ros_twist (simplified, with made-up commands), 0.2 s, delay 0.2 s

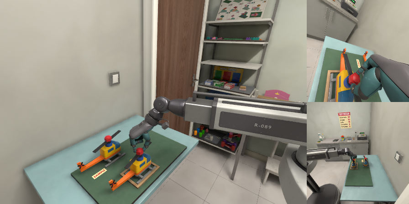R 675 124 148, -1 1 -100, 74 67 0, 9, tips 14 25 122, 16 65 123, 6 33 80, -8 29 72, -17 30 63. Base. Camera 351 610 613, 43 -82 -37, -88 -47 2

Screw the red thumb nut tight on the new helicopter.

twist: {linear: {x: -0.001, y: -0.004, z: -0.001}, angular: {x: 0.01, y: 0.01, z: -0.96}}
gripper: {position: 0.000}
thumb: {thumb_x: 0.000, thumb_y: 0.000, thumb_z: 0.000}
index: {index_x: 0.000, index_y: 0.000, index_z: 0.000}
middle: {middle_x: -0.004, middle_y: -0.002, middle_z: -0.012}
ring: {ring_x: 0.001, ring_y: -0.003, ring_z: -0.011}
little: {little_x: 0.001, little_y: 0.001, little_z: -0.007}
cmd_vel: {linear: {x: 0.000, y: 0.000}, angular: {z: 0.00}}
